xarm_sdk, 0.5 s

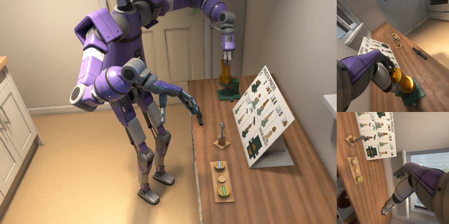R 537 -369 371, 57 -40 -72, 57 82 0, 96, tips 15 -12 123, 21 106 124, 4 106 125, -13 107 122. L 400 299 228, 0 0 -100, -57 82 0, 50, tips 15 -15 124, 24 -80 125, 6 -80 125, -10 -42 57. Base. Camera 1013 -1019 1014, -49 62 -61, 82 56 -9
right.set_servo_cartesian([537.0, -368.8, 371.1, -180.0, 44.0, 145.2])
right.set_gripper_position(850)
right.move_thumb(15.0, -12.1, 123.1)
right.move_index(21.1, 105.6, 124.2)
right.move_middle(3.9, 106.3, 125.3)
right.move_ring(-12.5, 106.7, 121.6)
left.set_servo_cartesian([400.2, 298.7, 228.2, 180.0, -0.2, -145.2])
left.set_gripper_position(444)
left.move_thumb(15.4, -15.0, 124.2)
left.move_index(23.9, -79.9, 125.2)
left.move_middle(5.8, -80.3, 124.9)
left.move_ring(-9.8, -42.1, 56.7)
base.move(0.0, 0.0, 0.0)

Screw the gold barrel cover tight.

right.set_servo_cartesian([537.1, -369.0, 371.1, -180.0, 44.0, 145.2])
right.move_thumb(14.9, -12.0, 123.1)
left.set_servo_cartesian([399.4, 297.6, 228.3, 180.0, -0.2, -201.9])
left.set_gripper_position(313)
left.move_thumb(17.5, -43.5, 117.4)
left.move_index(22.7, -64.0, 122.4)
left.move_middle(5.8, -65.5, 121.1)
left.move_ring(-9.8, -42.0, 56.6)
